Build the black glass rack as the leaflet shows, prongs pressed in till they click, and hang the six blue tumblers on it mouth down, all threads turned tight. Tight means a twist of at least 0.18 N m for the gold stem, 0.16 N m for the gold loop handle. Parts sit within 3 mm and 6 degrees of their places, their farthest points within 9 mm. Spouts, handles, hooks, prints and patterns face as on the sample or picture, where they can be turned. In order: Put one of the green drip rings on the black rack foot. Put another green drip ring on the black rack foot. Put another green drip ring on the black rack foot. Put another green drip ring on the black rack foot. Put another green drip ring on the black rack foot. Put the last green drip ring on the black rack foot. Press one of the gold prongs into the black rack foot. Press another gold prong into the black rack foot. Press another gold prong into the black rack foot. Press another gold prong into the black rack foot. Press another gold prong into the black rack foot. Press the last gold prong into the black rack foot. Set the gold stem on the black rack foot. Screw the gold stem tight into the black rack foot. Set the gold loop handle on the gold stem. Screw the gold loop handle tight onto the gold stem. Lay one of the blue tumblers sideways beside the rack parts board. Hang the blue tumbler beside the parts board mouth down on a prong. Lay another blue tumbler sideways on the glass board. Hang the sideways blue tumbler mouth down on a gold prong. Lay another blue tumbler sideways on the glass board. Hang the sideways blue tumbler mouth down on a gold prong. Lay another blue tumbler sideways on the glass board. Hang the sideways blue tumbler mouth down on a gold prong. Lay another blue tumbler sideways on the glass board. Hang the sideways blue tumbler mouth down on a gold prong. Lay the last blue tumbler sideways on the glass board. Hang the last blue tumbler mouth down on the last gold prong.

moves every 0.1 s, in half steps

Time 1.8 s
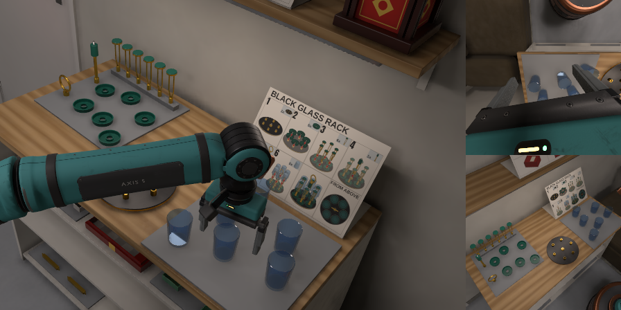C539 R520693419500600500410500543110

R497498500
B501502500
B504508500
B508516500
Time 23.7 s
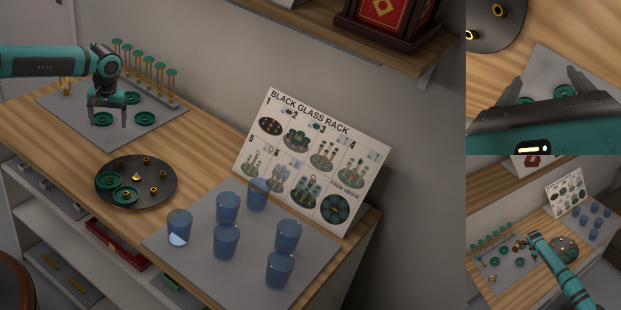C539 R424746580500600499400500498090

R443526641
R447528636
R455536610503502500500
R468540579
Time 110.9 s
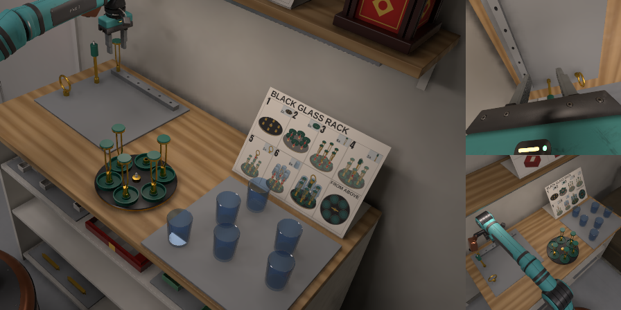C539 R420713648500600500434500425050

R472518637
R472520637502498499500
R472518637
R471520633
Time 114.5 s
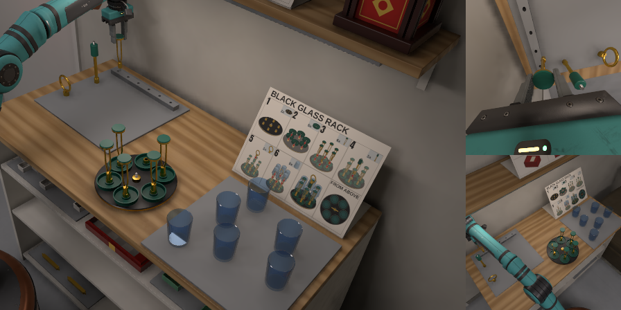C539 R418719673500600501435501424039

R545498366
R545498363
R543498364500502500500
R545498363
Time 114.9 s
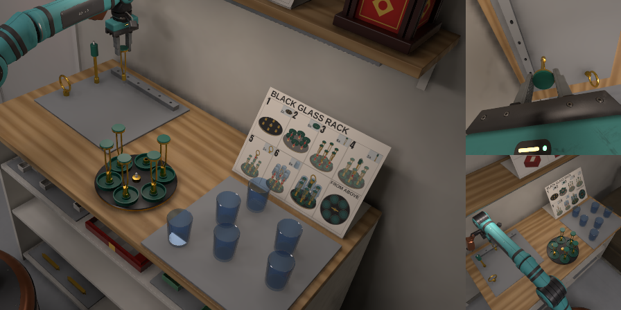C539 R426719651500600501435501424039

R543498364
R543498364
R543498364497502500500
R543498364
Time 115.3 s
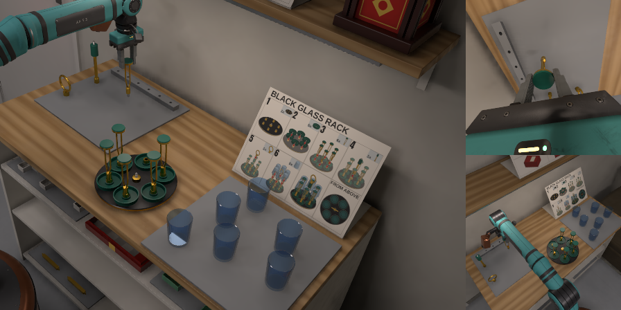C539 R433719629500600501434500425039

R543498364
R543498364500502500500
R543498364
R543498364500504500500
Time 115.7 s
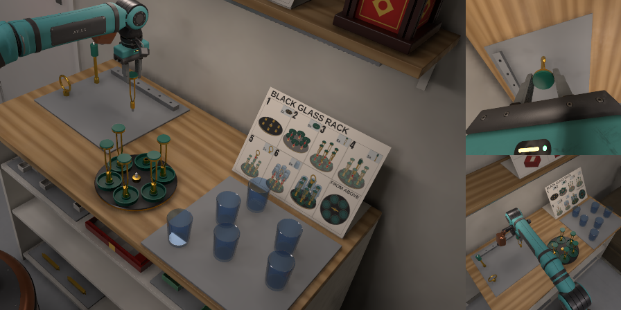C539 R441720607500600501433500425039

R543498364
R543498364
R543498364499502498500
R543498364
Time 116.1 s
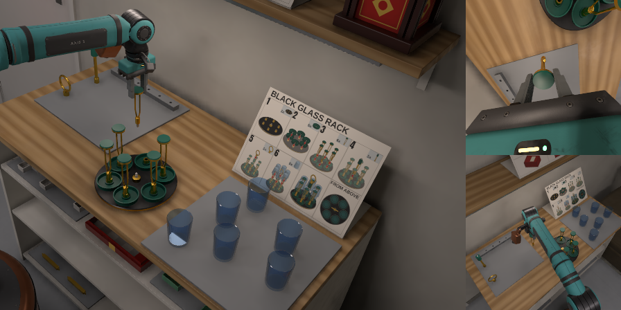C539 R448720585499600501432500426039

R542498365499502498500
R542498365
R543500364
R539502375499502498500
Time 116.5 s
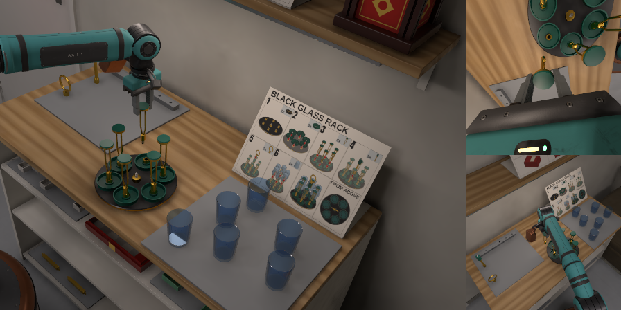C539 R456720564500600501432501427039

R532508396
R522512428
R511508460
hold
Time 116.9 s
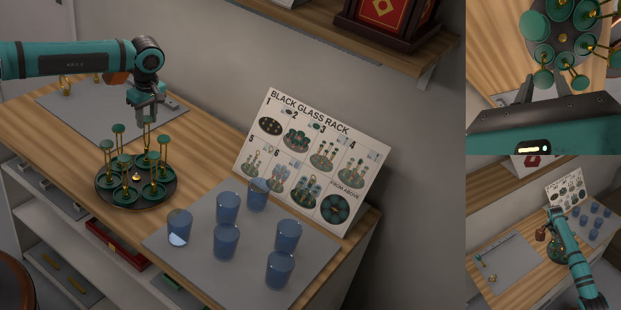C539 R460722552500600500431501427039

hold
hold
R497498500
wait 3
R496496501
hold
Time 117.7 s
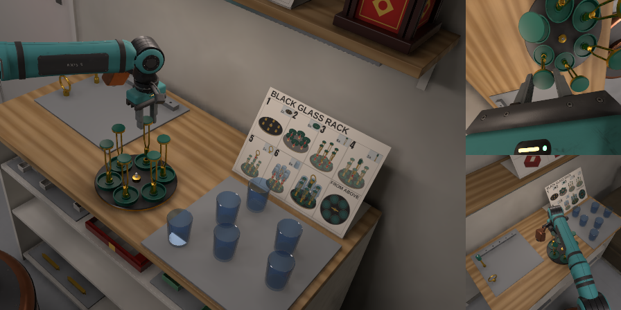C539 R460722552500600500431500427039

hold
hold
hold
R496504498
R496510498
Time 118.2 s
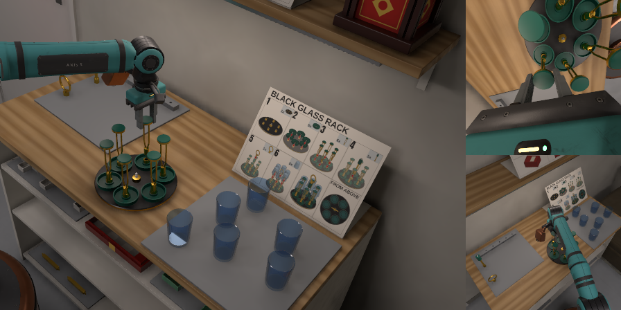C539 R460723552500600500431500427039

R496516498
R497518500
R497520500
R497520500
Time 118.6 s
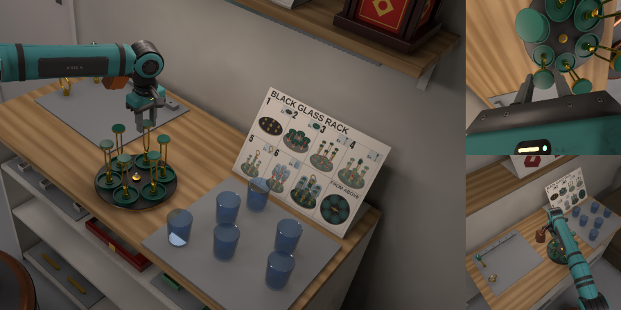C539 R459726552500600500431500427039

R497514500
hold
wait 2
R499508498
R499518498
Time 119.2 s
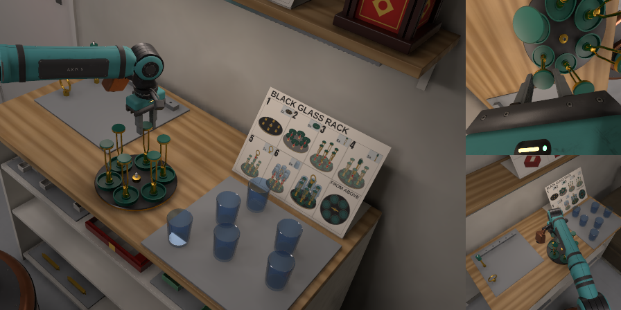C539 R459728552500600500431501427039

R499526498
R497532500
R497534500
R497530500
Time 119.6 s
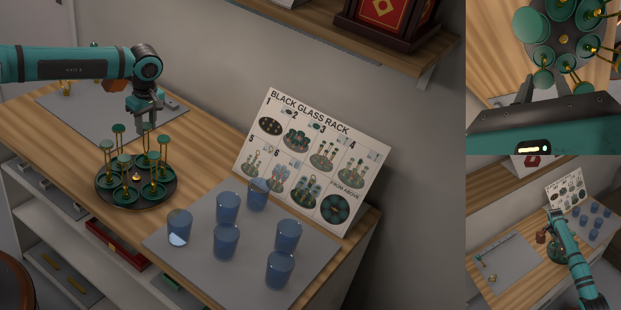C539 R459728552501600501431501427039

R497522500
R497510500
R497502500
R497496500500500503500
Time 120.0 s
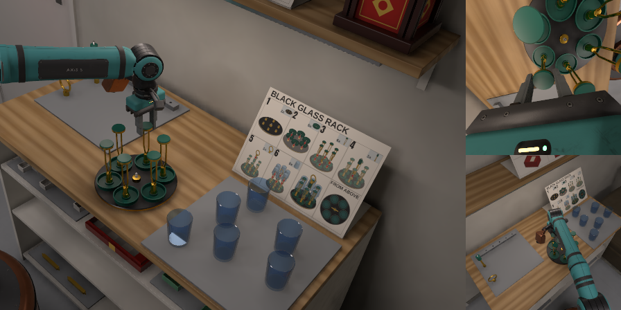C539 R460728552501600501431501427039

R496494498
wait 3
R496494498498500501511
hold
hold
